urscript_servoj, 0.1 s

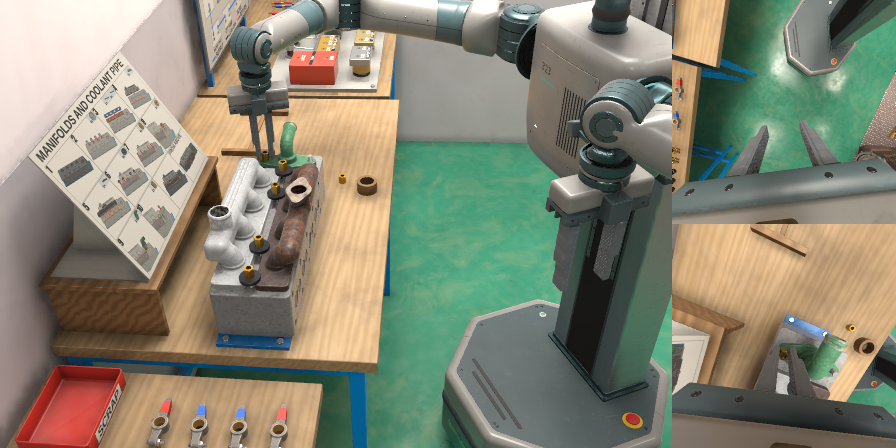R joints 91 50 -87 91 -89 94 142, 646 -352 142, 0 0 -100, -98 19 0, 17. L joints 141 79 -110 134 -63 105 -34, 354 403 289, 0 0 -100, -100 2 0, 58. Torso joints 613. Base. Camera 912 1019 970, -24 -76 -60, -94 33 -4
servoj([1.5968, 0.8760, -1.5186, 1.5902, -1.5539, 1.6452, 2.4794]) # right
rq_move(222) # right
servoj([2.4569, 1.3819, -1.9215, 2.3320, -1.0921, 1.8305, -0.6019]) # left
rq_move(140) # left
set_torso([0.613])
set_base([0.000, 0.000, 0.0000])

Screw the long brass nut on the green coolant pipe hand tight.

servoj([1.5963, 0.8762, -1.5175, 1.5883, -1.5546, 1.6435, 2.4906]) # right
rq_move(255) # right
